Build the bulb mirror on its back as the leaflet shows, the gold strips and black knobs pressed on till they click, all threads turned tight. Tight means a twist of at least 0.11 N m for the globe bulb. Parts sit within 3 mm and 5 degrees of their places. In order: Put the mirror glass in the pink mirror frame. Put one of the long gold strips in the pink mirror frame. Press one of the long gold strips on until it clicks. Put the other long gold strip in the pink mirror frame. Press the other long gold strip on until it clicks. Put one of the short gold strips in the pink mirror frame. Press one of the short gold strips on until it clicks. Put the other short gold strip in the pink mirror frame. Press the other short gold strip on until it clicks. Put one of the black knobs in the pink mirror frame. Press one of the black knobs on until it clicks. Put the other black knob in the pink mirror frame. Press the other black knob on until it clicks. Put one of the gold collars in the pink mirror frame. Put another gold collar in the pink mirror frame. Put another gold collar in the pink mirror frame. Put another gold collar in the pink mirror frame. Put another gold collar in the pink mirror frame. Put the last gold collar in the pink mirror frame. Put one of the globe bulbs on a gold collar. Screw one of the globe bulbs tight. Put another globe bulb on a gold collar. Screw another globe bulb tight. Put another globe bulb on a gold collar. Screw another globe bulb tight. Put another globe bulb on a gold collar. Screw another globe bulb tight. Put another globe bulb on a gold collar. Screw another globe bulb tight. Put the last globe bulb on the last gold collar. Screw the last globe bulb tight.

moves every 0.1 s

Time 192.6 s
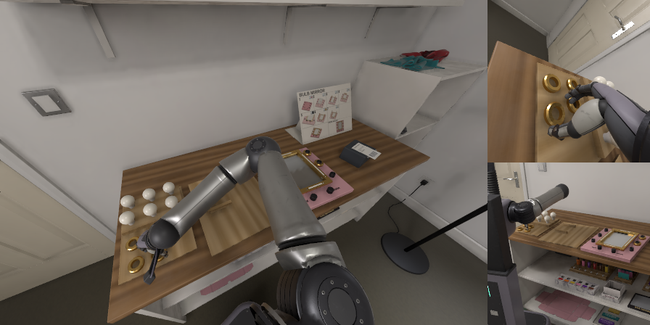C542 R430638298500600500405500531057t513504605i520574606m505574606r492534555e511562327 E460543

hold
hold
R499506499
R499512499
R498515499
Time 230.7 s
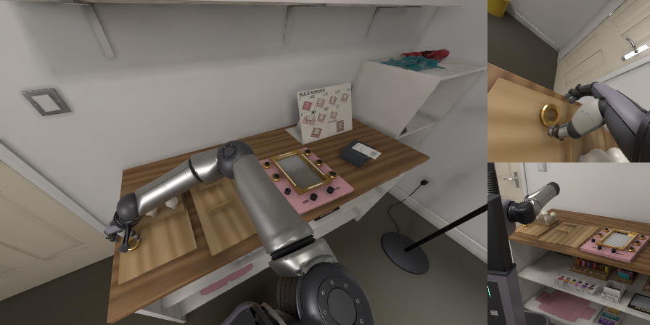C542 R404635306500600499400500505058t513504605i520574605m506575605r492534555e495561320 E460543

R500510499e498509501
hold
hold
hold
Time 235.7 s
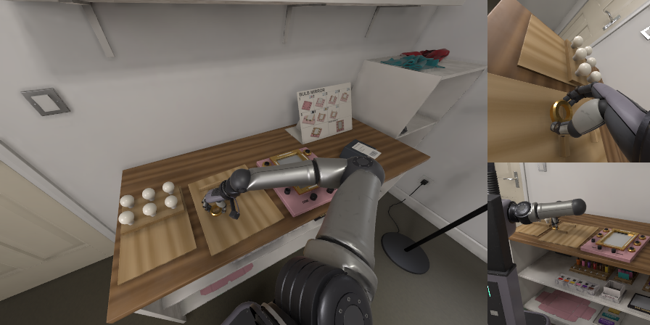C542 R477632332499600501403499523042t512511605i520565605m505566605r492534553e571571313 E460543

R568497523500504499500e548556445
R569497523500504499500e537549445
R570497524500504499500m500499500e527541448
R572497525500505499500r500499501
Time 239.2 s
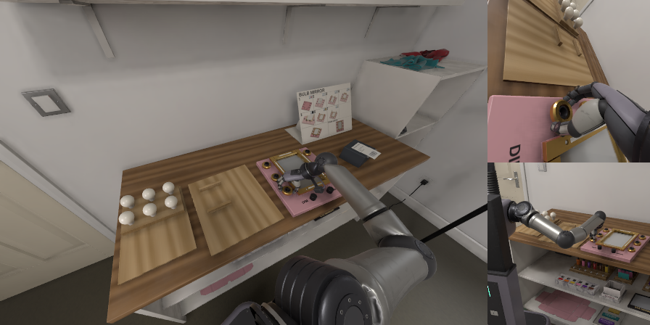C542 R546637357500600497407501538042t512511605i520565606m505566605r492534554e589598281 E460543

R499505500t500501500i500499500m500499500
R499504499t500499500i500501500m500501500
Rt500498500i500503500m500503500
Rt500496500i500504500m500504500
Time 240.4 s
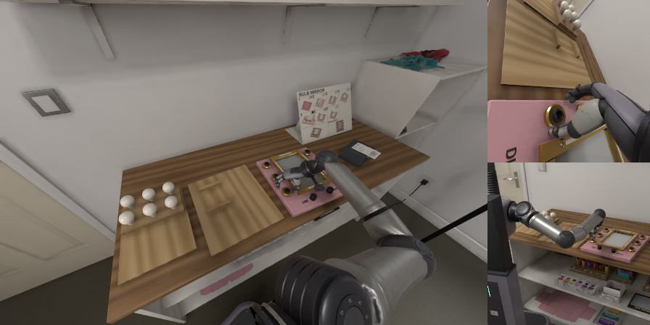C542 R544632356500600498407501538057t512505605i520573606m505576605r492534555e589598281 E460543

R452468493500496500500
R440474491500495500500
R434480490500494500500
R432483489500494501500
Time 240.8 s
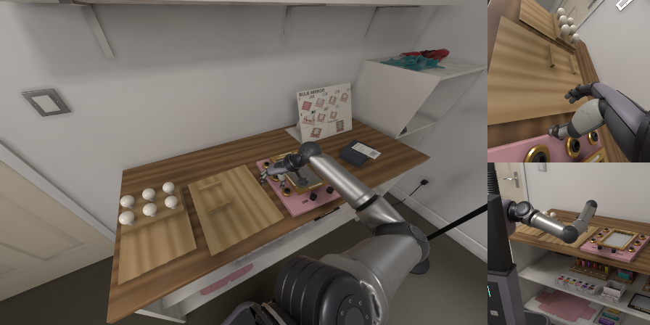C542 R525624354501600498405501532057t512504605i520574606m505574605r492534555e588593288 E460543

R432485489500494501500
R431486489501495501500
R431487489501495500500
R431488488501494500500
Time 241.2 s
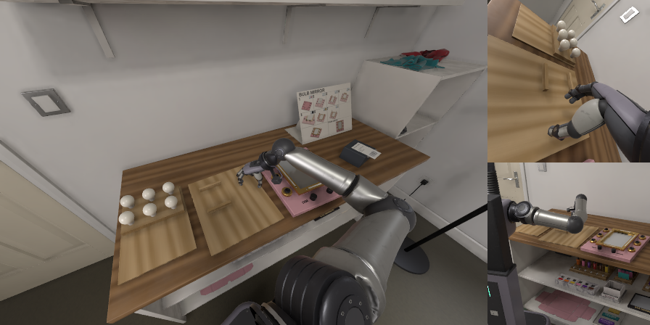C542 R503619351501600498404501527057t512504605i520574606m505574605r492534555e583585299 E460543

R431489488500494500500
R430491488500494501500
R430492489500494501500
R430494489501494501500
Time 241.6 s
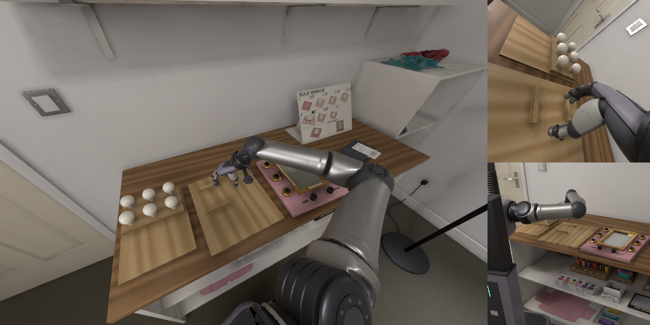C542 R481616347501600498402501520057t512504605i520574606m505574605r492534555e572571312 E460543

R430495489501495501500
R430497488501495501500
R430498488500495501500
R430499488501494501500
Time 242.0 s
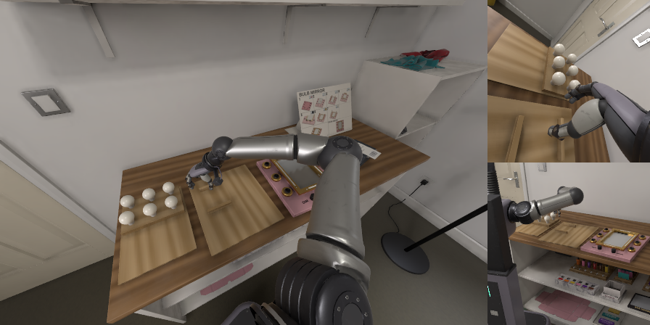C543 R458615344500600499401500514057t512504605i520574606m505574605r492534555e554559322 E460543

R430499488501494501500
R431499488501494501500
R437503489501495501500e440497507
R448509491500496500500e449505505
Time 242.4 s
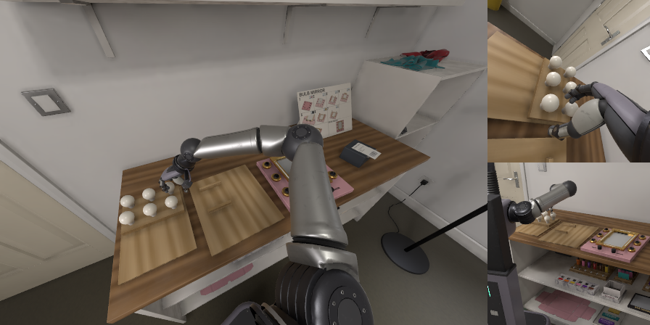C542 R437616341500600500400500508057t512504605i520574606m505574605r492534555e533554326 E460543

R464514493500497500500
R480515496
R492514497
R498510498
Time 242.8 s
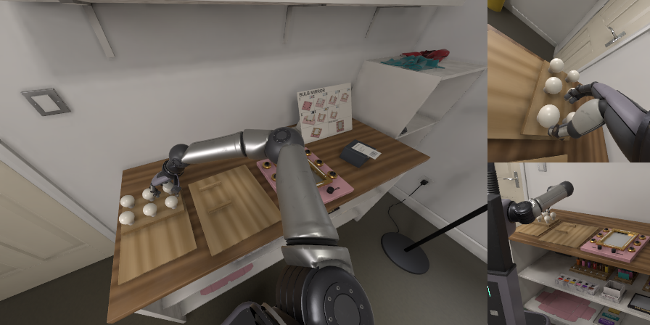C543 R430621340500600500400500506057t512504605i520574606m505574605r492534555e523556327 E460543

R500506499
hold
hold
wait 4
R500499498
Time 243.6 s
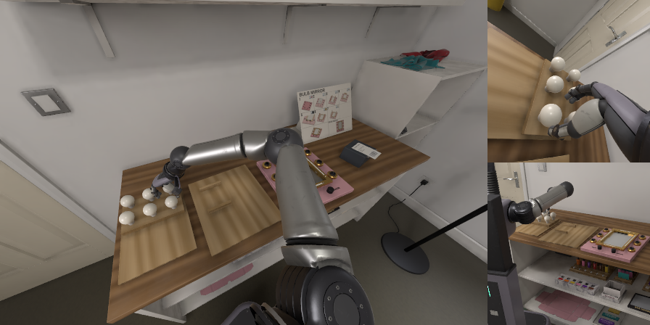C543 R430622340500600500400500506057t512504605i520574606m505574605r492534555e523557327 E460543

hold
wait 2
R500508498
R500517498
R500524498
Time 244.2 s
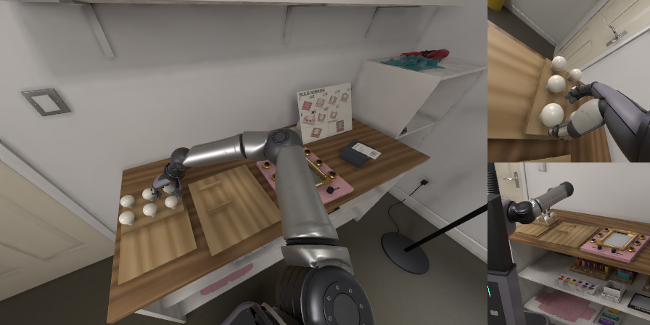C542 R430624340500600500400500506057t512504605i520574606m505574605r492534555e523557327 E460543

R500523499t500503500i500497500m500496500
R500516499t500511500i500489500m500488500
R500509499m500488500
R500503499t500510500i500491500m500495500
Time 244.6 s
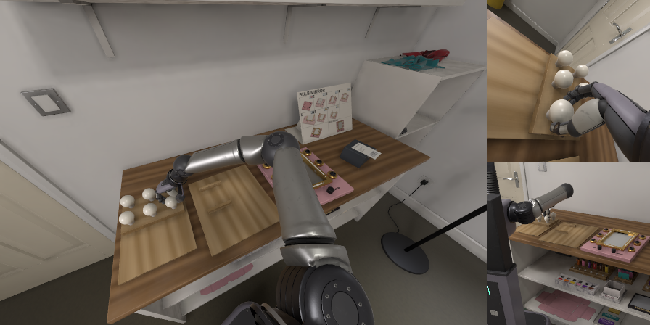C543 R430630340500600500400500506041t512511605i520566606m505565605r492534555e522559327 E460543

Rt500499500i500499500
Rt501505499i499497499m500497499
Rt501512498i499494499m500494498r500500498
Rt501517497i499492498m500492498
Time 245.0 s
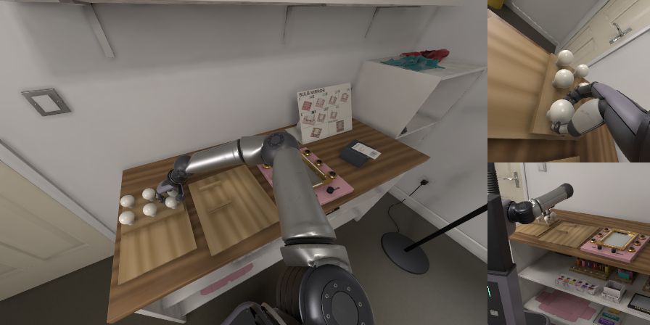C542 R430631340500600500400500506040t513512605i520564605m505565605r492534555e521560327 E460543

Rr500500497
R500497499t501517497i499490498m500491498
R500493499i499490499r500500498
R499487498r500500498
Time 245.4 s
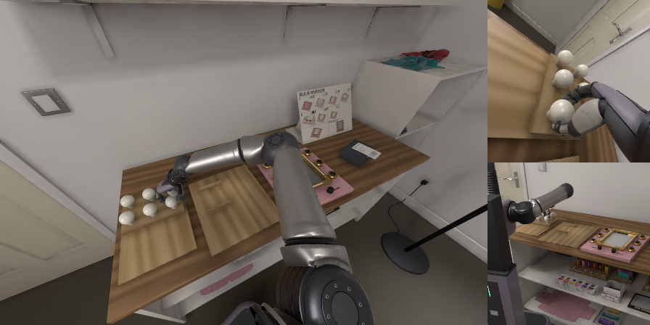C543 R431630340500600500400500506039t513513604i520564605m505564605r492534552e522559327 E460543

R499481498
R499473498r500500498
R500467499
R500468499r500500498e507491498
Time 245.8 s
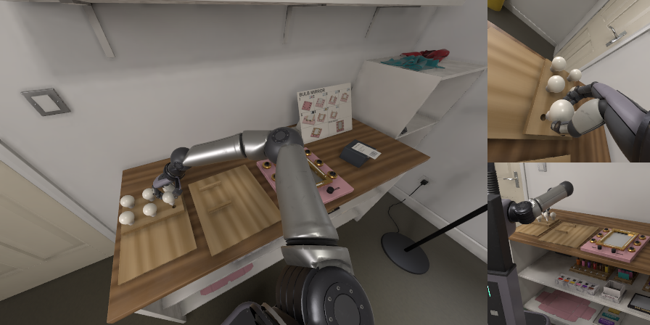C543 R430621340500600500400500506039t513513604i520564605m505564605r492534549e523556327 E460543

R500473499
R500481499
R499488499r500501499
hold
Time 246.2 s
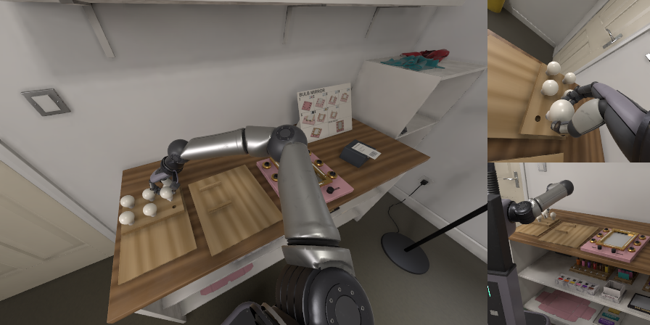C543 R430616340500600500400500506039t513513604i520564605m505564605r492534548e524554326 E460543

R499496498
hold
Rr499501499
R500499499
hold
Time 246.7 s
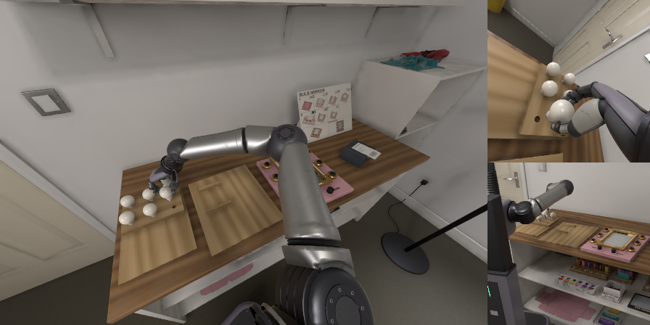C543 R430615340500600500400500506039t513513604i520564605m505564605r491535547e524554326 E460543

B500497499
B500491497
B499481493
B499471489
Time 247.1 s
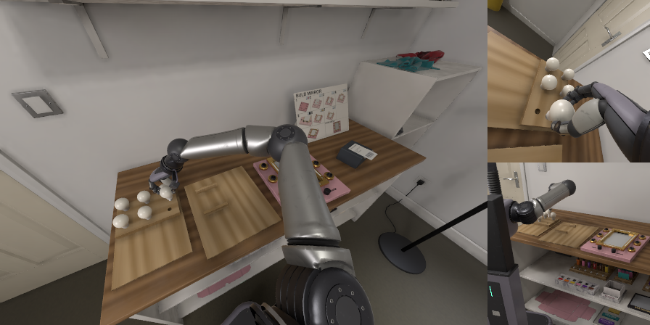C542 R431615340501600500400501506039t513513604i520564605m505564605r491535547e524554326 E460543

R503499500500500501500 B499462486
B498454483
R501500500 B497447480
B497441478
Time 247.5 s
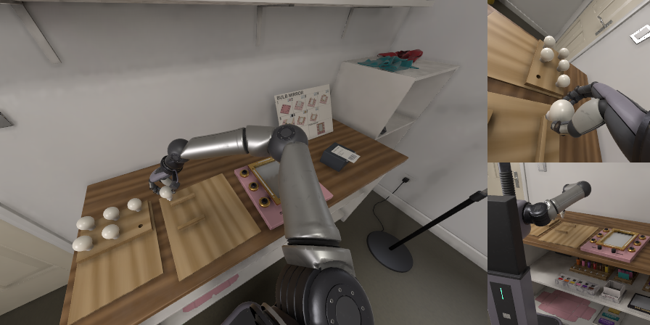C542 R431615340500600500400500506039t513513604i520564606m505564605r491535547e522554325 E460543

B498436476
B497433475
B497432475
B497432475
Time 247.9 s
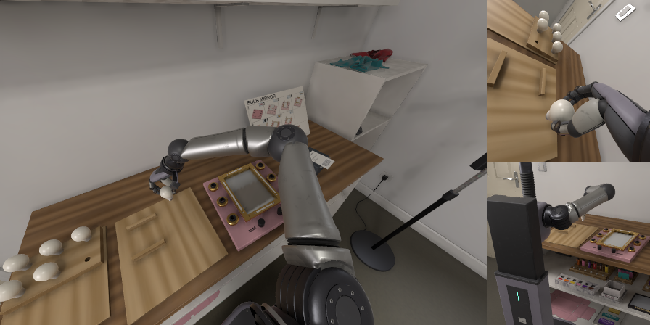C543 R430615340500600500400500506039t513513604i520564605m505564605r491535547e521554324 E460543

B497434475
B496436476
B497440478
B498446480
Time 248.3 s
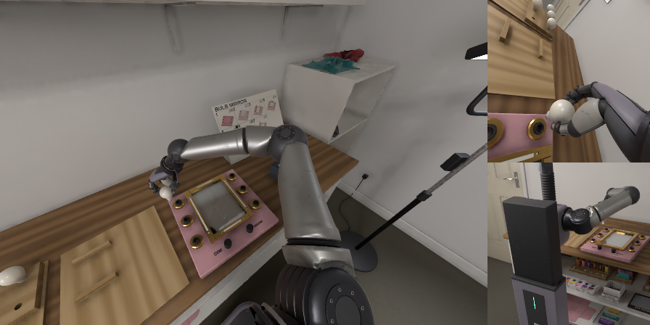C543 R430615340499600500400499506039t513513604i520564606m505564605r491535547e521554324 E460543

B498453482
R498499498 B498461485
B499470489
B499479492
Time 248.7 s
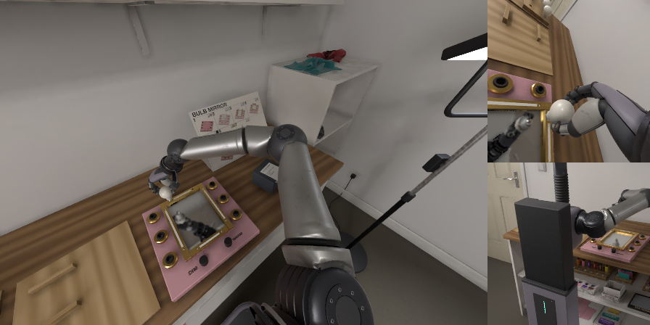C543 R430615339499600500400499506039t513513604i520564605m505564605r491535547e522554325 E460543

B500489496
hold
hold
hold
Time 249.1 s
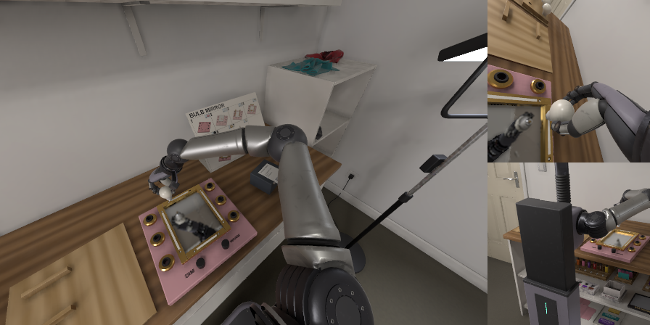C542 R430615340500600500400500506039t513513604i520564606m505564605r491535547e525554326 E460543

hold
hold
R512500508500492500500
R524500518500484500500
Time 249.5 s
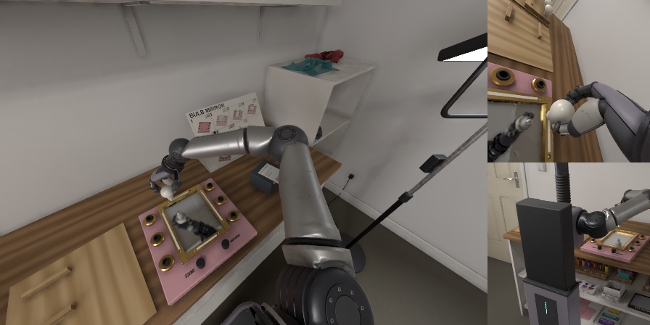C542 R432615341500600500400500502039t513513604i520564606m505564605r491535547e525555326 E460543

R540502530500475500500
R550504537499469500500
R555504541499465500500
R555504541500464500500
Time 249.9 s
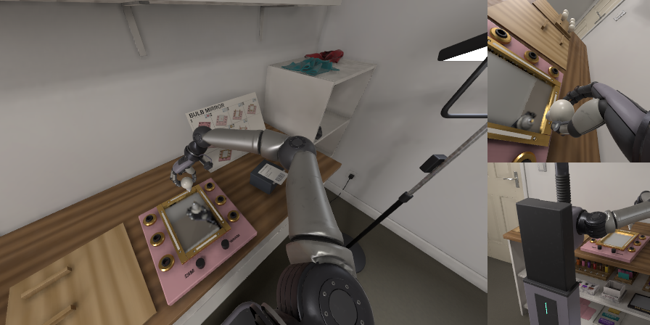C543 R448617353501600499405500469039t513513604i520564606m505564605r491535547e532563328 E460543

R550504537500466500500
R543506531500471500500
R531508522500479500500
R519510513500487500500
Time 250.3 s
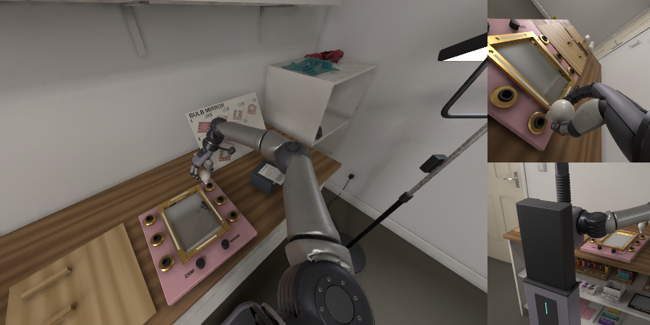C543 R461619363500600499419500442039t513513604i520564606m505564605r491535547e531568329 E460543

R510509506
R504507502
R501504500
hold
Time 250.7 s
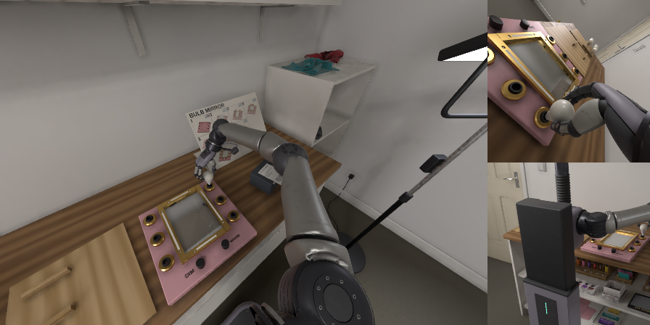C543 R463621364501600499421500439039t513513604i520564606m505564605r491535547e530569329 E460543

hold
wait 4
R499499498
hold
hold
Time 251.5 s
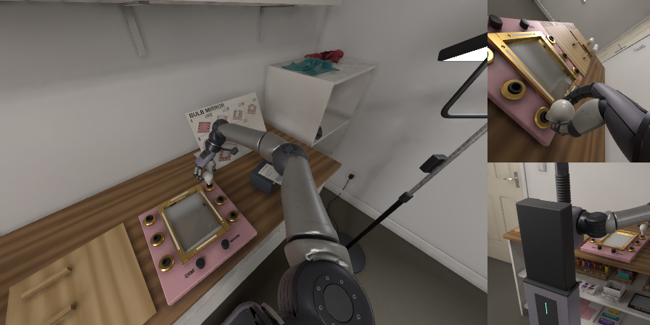C543 R463622364501600499421500439039t513513604i520564606m505564605r491535547e530569329 E460543

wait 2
R499500499
R499502499e500504500
R499504498e501506500
R500506498
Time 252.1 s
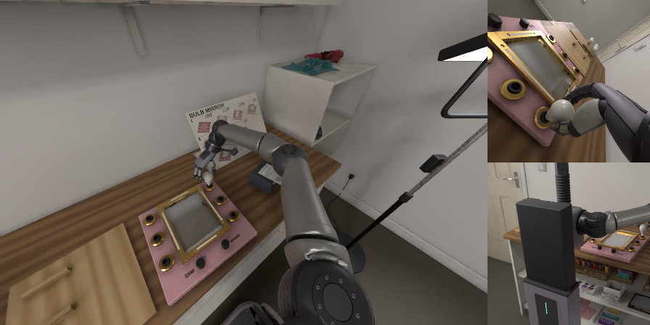C543 R462623364501600499421500439039t513513604i520564606m505564605r491535547e530570329 E460543

R500507499500503501500
R500505499501522500500
R500503499501543500500
R501500499501559500500
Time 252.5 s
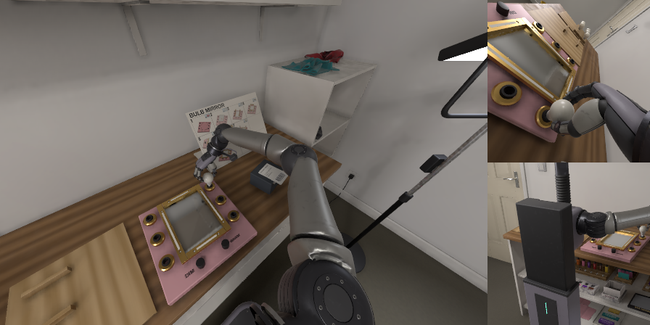C542 R462624364501600500407501463039t513513604i520564606m505564605r491535547e535570329 E460543

R500500499500566501500
R500500499500562501500e530473489
R499500498500556502500e514462489
R500500498500550502500e498454490
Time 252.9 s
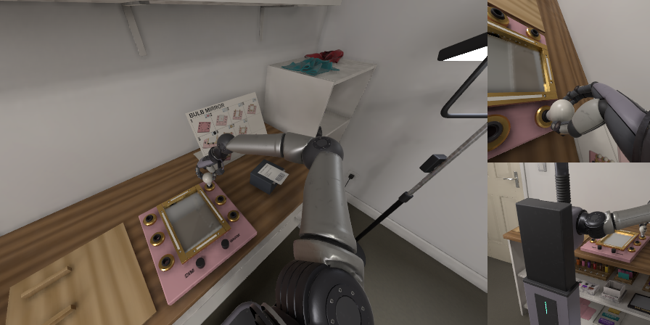C542 R462624364501600500405501530039t512512604i520564606m505564605r491535547e546562325 E460543

R500500498500547501500
R500500499499546501500
R500500499499546500500
R501500499500551500500e472476495
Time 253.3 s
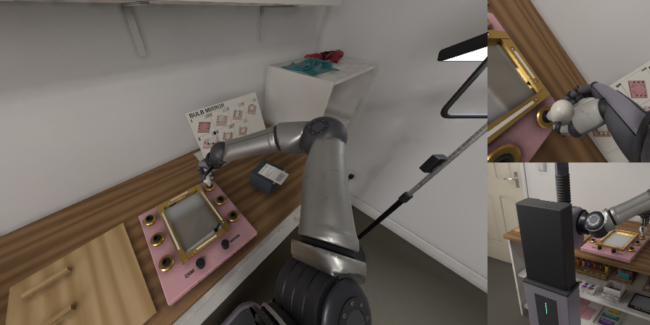C543 R462624364500600498432501573039t511513604i520564606m505564605r491535547e541547322 E460543

R501500499500557500500
R500500499501563500500
R500500499501568500500
R500500499501570499500e443498499
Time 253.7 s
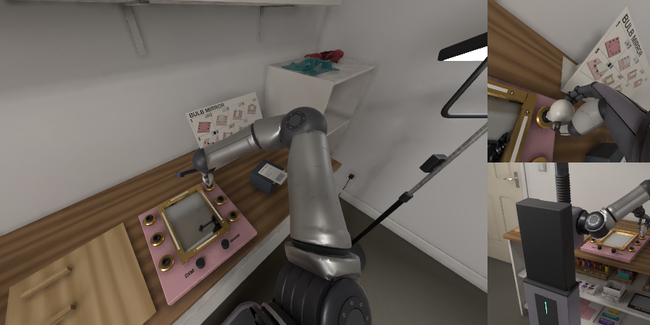C542 R462624365499600499495501600039t512513604i520564606m505564605r491535547e529542321 E460543

R500501499501571499500
R500501498501571499500
R500501498500571499500e447520498
R499500498500570499500m500493499r500501500
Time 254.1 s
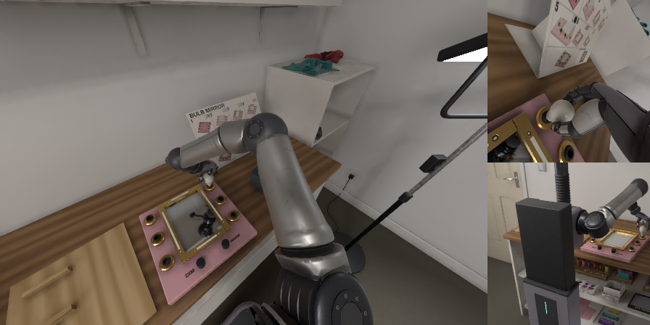C542 R463625365499600500568500573039t512512604i520563606m505563605r491536547e511544321 E460543

R499500497500570500500
R499500497500564500500
R499501497500555500500e471535499
R499501497499538500500
